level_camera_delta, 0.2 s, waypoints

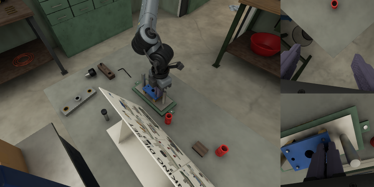R 57 560 431, 0 100 0, 53 0 -85, 8. L 403 319 161, -14 99 -7, 27 11 96, 94. Base. Camera 627, -4 79 61, 100 5 0

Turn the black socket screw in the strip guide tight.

R499500501500505501492 L499500500
